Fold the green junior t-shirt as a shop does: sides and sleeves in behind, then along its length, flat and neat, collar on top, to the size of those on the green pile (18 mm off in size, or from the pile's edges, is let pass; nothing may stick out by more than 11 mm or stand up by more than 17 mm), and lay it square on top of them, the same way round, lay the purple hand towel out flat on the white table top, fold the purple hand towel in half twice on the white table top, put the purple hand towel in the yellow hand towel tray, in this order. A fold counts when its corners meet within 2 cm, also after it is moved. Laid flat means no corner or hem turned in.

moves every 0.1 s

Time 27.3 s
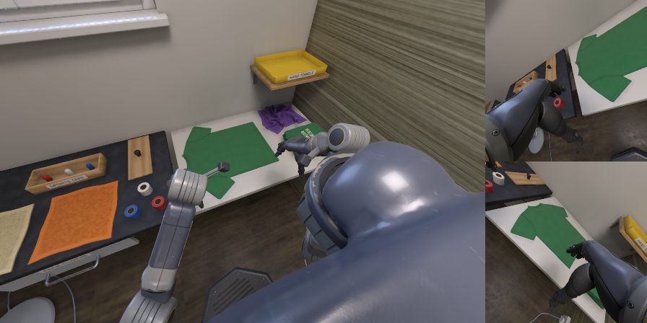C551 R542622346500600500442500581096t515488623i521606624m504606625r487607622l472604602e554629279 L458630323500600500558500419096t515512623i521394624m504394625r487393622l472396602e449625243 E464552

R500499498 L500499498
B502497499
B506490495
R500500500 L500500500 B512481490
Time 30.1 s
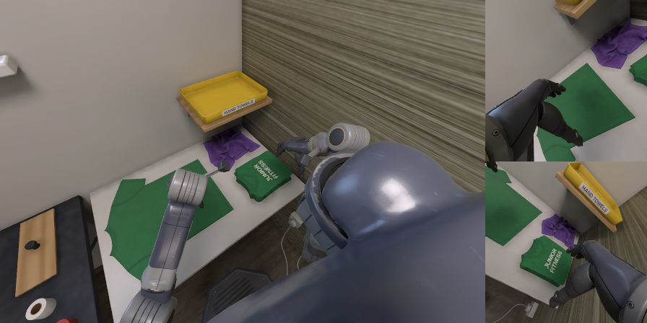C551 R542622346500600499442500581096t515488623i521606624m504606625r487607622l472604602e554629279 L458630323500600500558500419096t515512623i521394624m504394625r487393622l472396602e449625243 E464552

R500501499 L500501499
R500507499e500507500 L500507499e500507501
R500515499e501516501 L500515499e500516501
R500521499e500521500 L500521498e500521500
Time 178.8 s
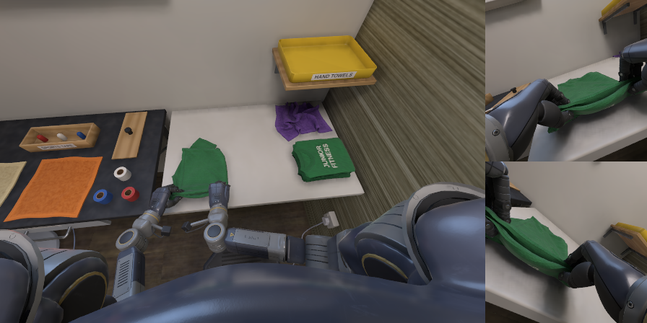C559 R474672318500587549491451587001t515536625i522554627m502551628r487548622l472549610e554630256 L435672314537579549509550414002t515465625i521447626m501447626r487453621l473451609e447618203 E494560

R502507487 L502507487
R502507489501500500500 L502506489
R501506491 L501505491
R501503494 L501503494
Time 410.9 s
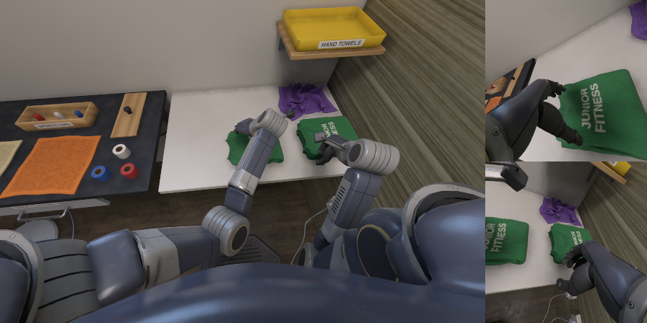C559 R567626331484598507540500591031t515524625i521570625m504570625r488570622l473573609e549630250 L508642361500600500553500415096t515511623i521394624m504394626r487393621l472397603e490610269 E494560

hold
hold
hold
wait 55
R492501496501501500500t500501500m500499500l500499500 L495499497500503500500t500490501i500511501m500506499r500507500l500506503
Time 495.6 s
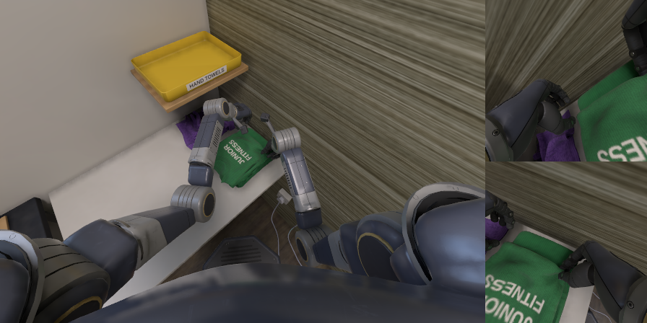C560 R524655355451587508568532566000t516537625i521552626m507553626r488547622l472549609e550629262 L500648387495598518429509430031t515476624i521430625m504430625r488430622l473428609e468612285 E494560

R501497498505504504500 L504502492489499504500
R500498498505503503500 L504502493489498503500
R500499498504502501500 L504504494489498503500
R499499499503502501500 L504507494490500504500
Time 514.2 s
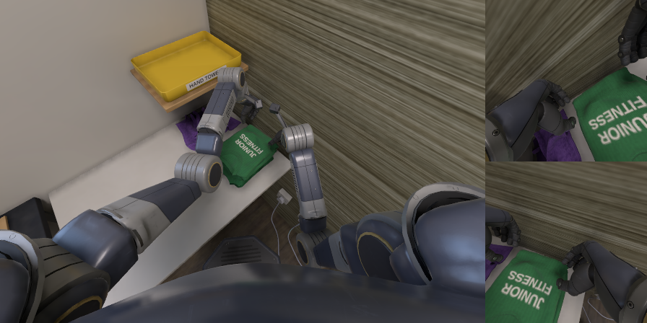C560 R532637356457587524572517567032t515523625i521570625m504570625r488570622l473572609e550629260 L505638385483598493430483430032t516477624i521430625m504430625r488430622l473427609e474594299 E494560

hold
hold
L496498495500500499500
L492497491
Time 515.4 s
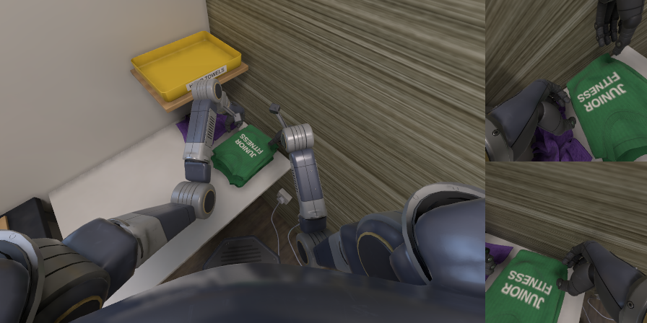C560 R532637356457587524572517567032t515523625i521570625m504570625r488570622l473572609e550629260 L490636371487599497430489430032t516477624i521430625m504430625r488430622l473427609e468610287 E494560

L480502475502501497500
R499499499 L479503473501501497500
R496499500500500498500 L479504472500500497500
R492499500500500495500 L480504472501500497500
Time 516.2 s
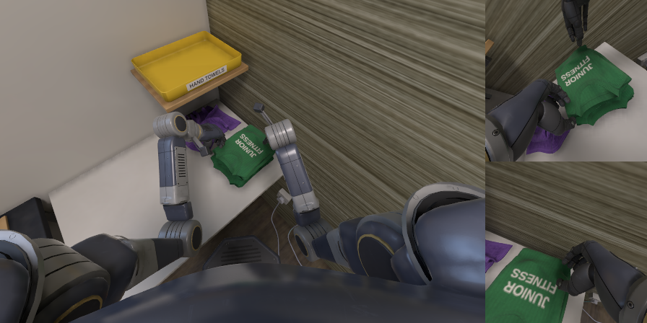C559 R526637358469592522574509567032t515523625i521570625m504570625r488570622l473572609e550628266 L472640347497600502428499431032t516477624i521430625m504430625r488430622l473427609e459625266 E494560

R489500510497501492500 L481509471500501496500
R487500511497500491500 L482510472500500496500
R487502513498500492500 L483511474501500497500
R488503514497501493500 L485512475501501498500
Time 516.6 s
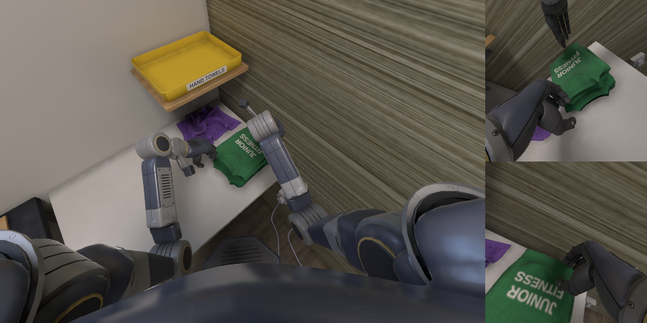C560 R521638364481596518575502566032t515523625i521570625m504570625r488570622l473572609e548626275 L465645335502600503427504431032t516477624i521430625m504430625r488430622l473427609e454629252 E494560

R489504513496501493500 L487512478500501498500
R489504512496500494500 L489513482500500498500
R491505512496500495500 L491514485501500499500
R493505511496500496500 L493515487
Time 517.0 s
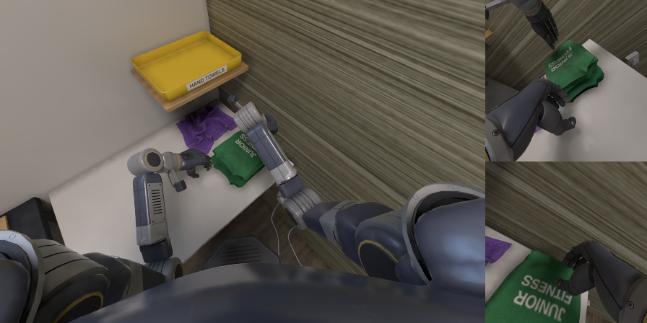C560 R517641370490599512576500565032t515523625i521570625m504570625r488570622l473572609e544622285 L460651328504600504427506432032t516477624i521430625m504430625r488430622l473427609e449630242 E494560

R495506510496500497500 L495515489
R497506508497499498500 L496516491501500499500
R498505507498499498500 L497515492
R498504505498500498500 L497512494
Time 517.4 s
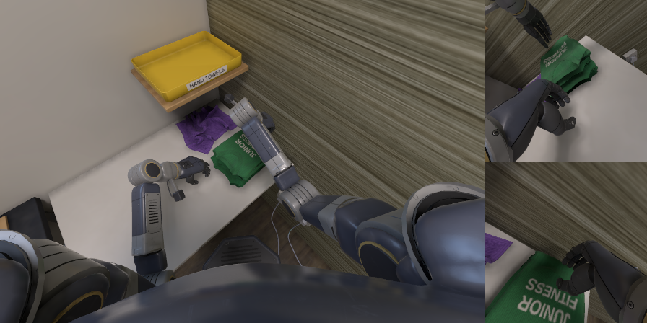C560 R516643373494600507575500566032t515523625i521570625m504570625r488570622l473572609e541619290 L458658325505600505427507432032t516477624i521430625m504430625r488430622l473427609e447629235 E494560

R499502503 L499506496
hold
L501500499
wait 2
L500499499
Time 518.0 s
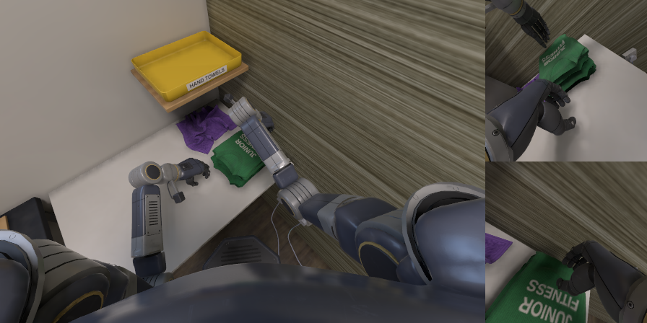C560 R516644374494600507575500566032t515523625i521570625m504570625r488570622l473572609e541619291 L458659324505600505427507432032t516477624i521430625m504430625r488430622l473427609e446629233 E494560

hold
R501500499
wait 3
Lt504498501i500496501m500499500
Lt527486498i501476500m500487503r500495501
Lt546465486i503453492m500459502r499480503l497490500
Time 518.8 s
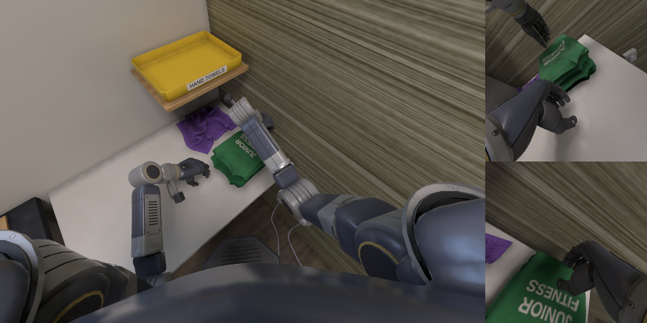C560 R516644374494600507575500566032t515523625i521570625m504570625r488570622l473572609e541619291 L458659324505600505427507432034t523474625i521423626m504427626r488429622l473427609e446629233 E494560

Lt547447469i504443480m500440492r497452495l492472494
Lt522439457i504453474m500435475r496439481l490463486
Lt495450462i503474481l492466482
Lt485471477i502489489r498478485l495477483
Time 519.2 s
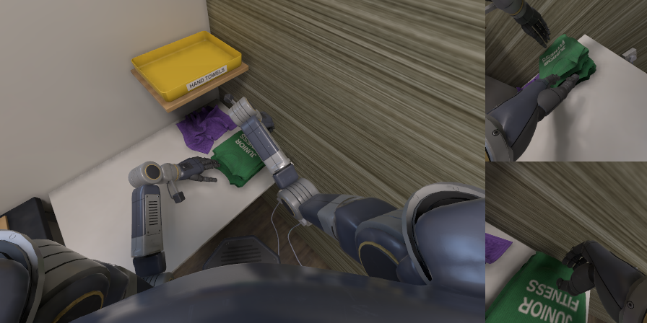C560 R516644374494600507575500566032t515523625i521570625m504570625r488570622l473572609e541619291 L458659324505600505427507432036t569408582i526362602m504354609r484367609l463390597e446629233 E494560

Lt491491494i501498498m501496496l498489490
Lt496502504i501506506m501520514r500507505l499497497
Lt494511513i502517515m501577518r503554517l502522514
Lt485517516i502522516m501606481r506594491l511566511
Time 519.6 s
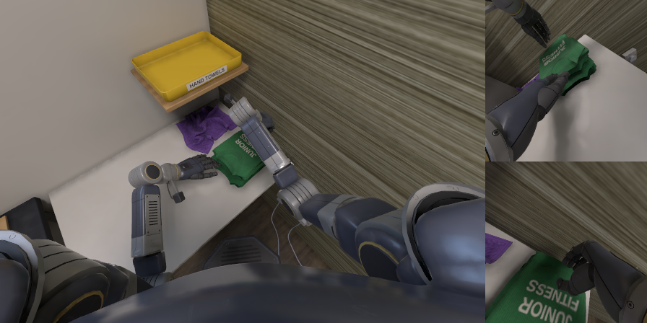C560 R516644374494600507575500566032t515523625i521570625m504570625r488570622l473572609e541619291 L458659324505600505427507432015t556402581i528366606m505377622r484377614l461384592e446629233 E494560

Lt477519513i501523514m501583445r506587452l516581478
Lt482513507m501535444r503545439l512557453
Lt490504501i500507504l508519457
Lt496503501i500504502m500499491
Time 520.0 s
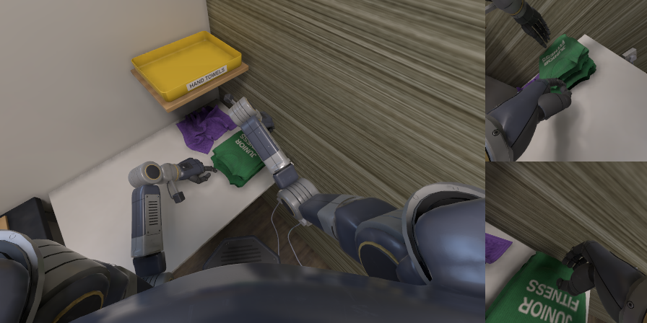C560 R516644374494600507575500566032t515523625i521570625m504570625r488570622l473572609e541619291 L458659324505600505427507432000t534420594i529388620m506460567r490463562l477464560e446629233 E494560

Lt499503502i500502501m500500497
Rt517483499i500515500m500514500r500514500l502505501 Lr500500499l500499498
Rt516471500i500519501m500519503r500519502l502512499 Lt500502500
Rt515469498i500515501m500519502r500519501l502516498
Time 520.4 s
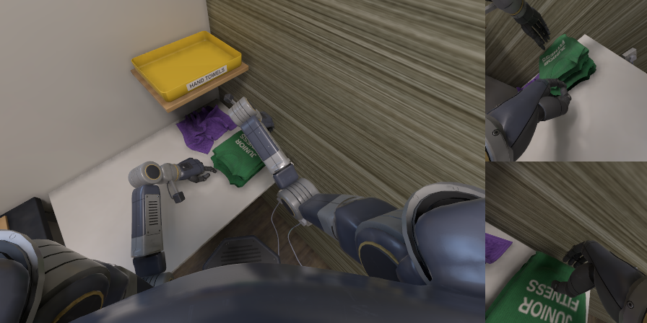C560 R516644374494600507575500566058t527509625i521582626m504582626r488581623l474578609e541619291 L458659324505600505427507432000t533422595i529390621m506460564r490462559l478462555e446629233 E494560

Rt515473493i500508500m500519500r500519499l500515497
Rt516477489i500506500m500517498r500516498l500510498
Rt516484490m500514498r500513499l499507498
Rt513491492i500504500m500507499r500508499l499505499
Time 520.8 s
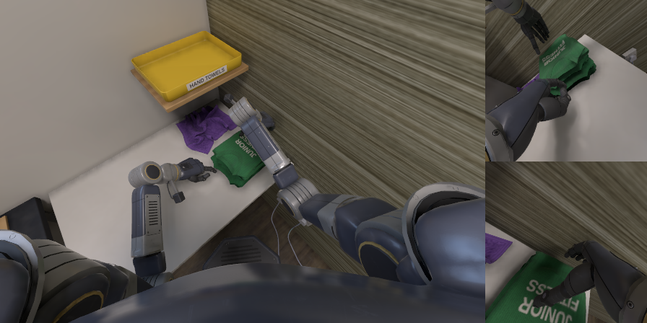C560 R516644374494600507575500566096t546477616i521592626m504604626r488603622l474593606e541619291 L458659324505600505427507432000t533422594i529390621m506460564r490462559l478462554e446629233 E494560

Rt514498494i500504500l499505499
Rt515500494i500504500l499504499
Rt513501495i500504500l499505498
Rt513502494i500504500l499506497
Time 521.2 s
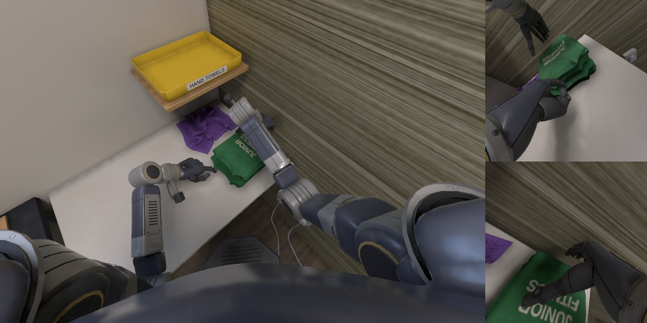C560 R516644374494600507575500566096t564475608i521597626m504606625r488607621l473600605e541619291 L458659324505600505427507432000t533422594i529390621m506460564r490462559l478462554e446629233 E494560

Rt515503492i500505499
Rt516503491i500507498
R500500499t513503492 L501501499
R500503499t512503491 L501504499
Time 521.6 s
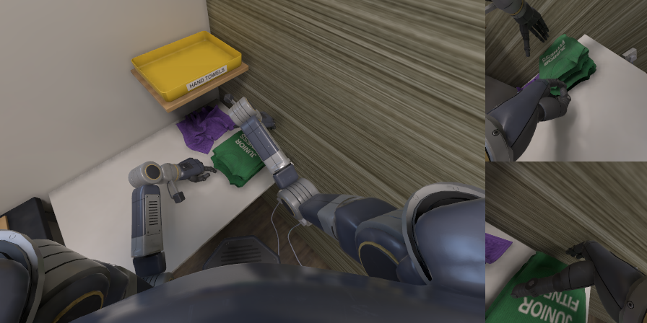C560 R516644374494600507575500566096t582481599i521603625m504606625r488607621l472604602e541619291 L458659324505600505427507432000t533422594i529390621m506460564r490462559l478462554e446629233 E494560

R501505499t514502487 L501507499
R501507499t513504488 L501509500
R501508499t511504489 L502511500
R500508499t511505488 L502512499
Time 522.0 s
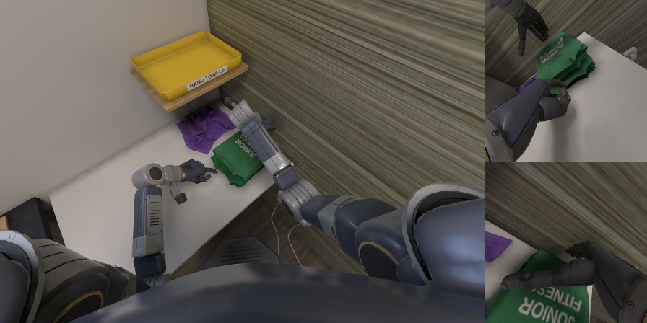C560 R516647374494600507575500566096t598484585i521605624m504606625r488607621l472604602e541619290 L459663324505600505427507432000t533422594i529390621m506460564r490462559l478462554e446629232 E494560

R500509499t510505488 L501512499
R501509499t510506487 L501512500
R501508499t510506484 L502511500
R501508499t509507484 L502510499
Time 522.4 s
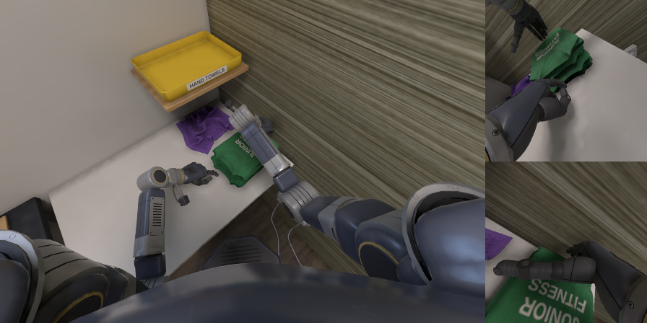C560 R516651374494600507575500566096t611492569i521605624m504606625r488607621l472604602e542620289 L459669325505600505427507432000t533422594i529390621m506460564r490462559l478462554e445629231 E494560

R500507499t508507483 L501509499
R500506499t507507482 L501508499
Rt505507484 L501505500
R501501499t504507484
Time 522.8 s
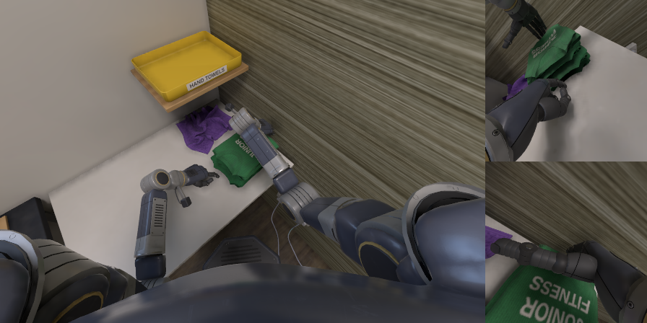C560 R516654374494600507575500566087t621503547i521605624m504606625r488607621l471604602e542620288 L459672325505600505427507432000t533422594i529390621m506460564r490462559l478462554e445629231 E494560

Rt502504488 L500500499
hold
hold
R500502499 L501499500
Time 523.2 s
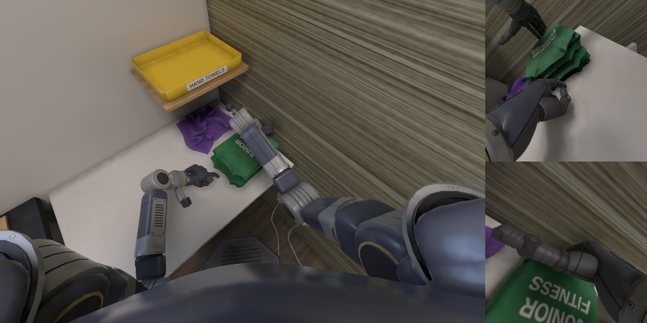C560 R516654374494600507575500566083t623507536i521605624m504606625r488607621l471603603e542620288 L459672325505600505427507432000t533422594i529390621m506460564r490462559l478462554e445629231 E494560

R500504499 L502499500
R500506499 L502500500
R500507499 L502500500
R500508499 L503499501
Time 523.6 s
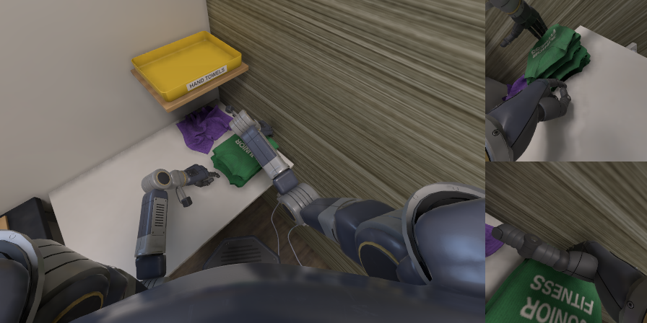C560 R516657374494600507575500566083t623507536i521605624m504606625r488607621l471603603e542621288 L460672325505600505427507432000t533422594i529390621m506460564r490462559l478462554e445629231 E494560

R501508499 L503499501
R501508499 L502499501
R500508499 L502499501
R499508499 L502500501
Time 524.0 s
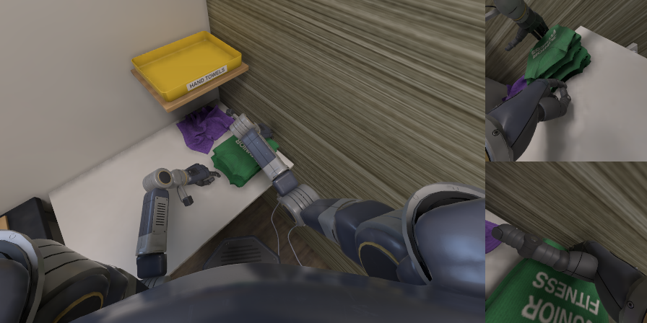C559 R516661374494600506575500566083t623507536i521605624m504606625r488607621l471603603e542621287 L461672326505600505427507432000t533422594i529391622m506460564r490462559l478462554e445629232 E494560

R498506498 L502500500
R497504496 L502499500i500498500
R497501496 L503499501i501498499
R498500497 L504499502
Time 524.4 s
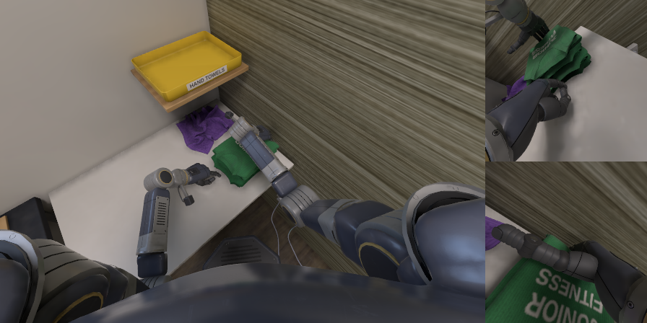C559 R515663373494600507575500566083t623507536i521605624m504606625r488607621l471603603e542621286 L462672326505600505427507432000t533422594i528392622m506460564r490462559l478462554e446629232 E494560

L504499502i501497499
L504500502
L504500502i500496499
L504499502i500496498
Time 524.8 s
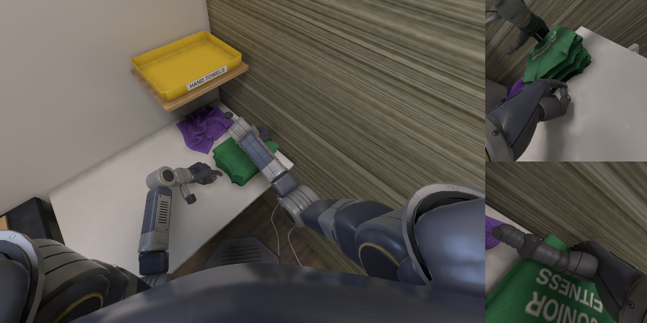C559 R515663373494600507575500566083t623507536i521606624m504606625r488607621l471603603e542621286 L463672327505600505427507432000t533422594i529391622m506460564r490462559l478462554e446629233 E494560

L504499502
L503499502i500496498
L503499502
hold
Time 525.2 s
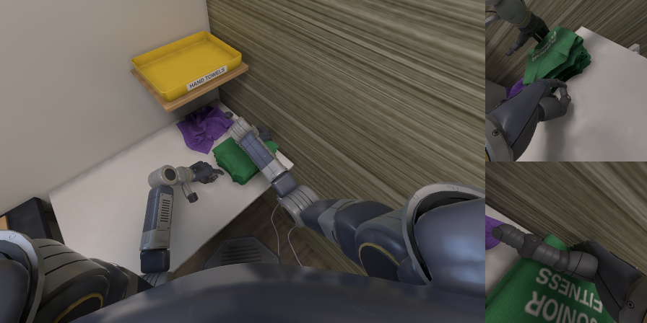C560 R515663373494600507575500566083t623507536i521606624m504606625r488607621l471603603e542621286 L464672328505600505427507432000t533422594i529390621m506460564r490462559l478462554e446629234 E494560

hold
hold
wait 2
R503498501 L497499497
R505496503 L495498495
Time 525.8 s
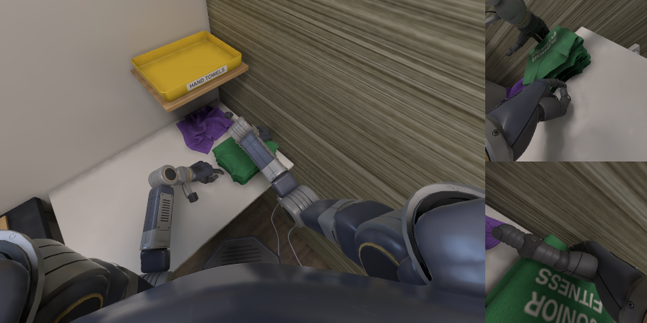C560 R515663373494600507575500566083t623507536i521605624m504606625r488607621l471603603e542621286 L464672328505600505427507432000t533422594i529388621m506460564r490462559l478462554e446629234 E494560

R504493503 L494497494i501500500
R502490501 L494496495i500502501
R502487500 L494494496499500501500i500503501
R501485499 L495491496
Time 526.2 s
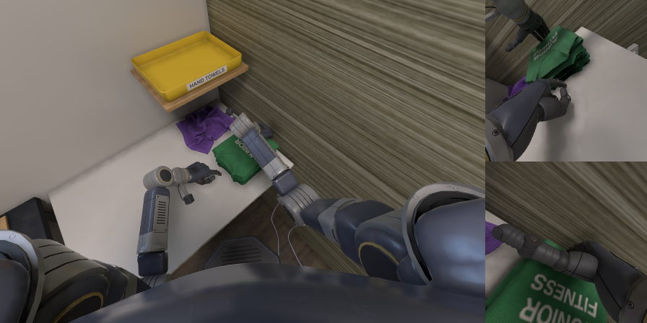C560 R516659374494600507575500566083t623507536i521605624m504606625r488607621l471603603e542621287 L461671326505600504427506432000t533422594i529389621m506460564r490462559l478462554e446629233 E494560

R501484499 L496488497
R501483498 L497485497499500501500
R500484496 L497483498
R499485493 L496483498499500501500
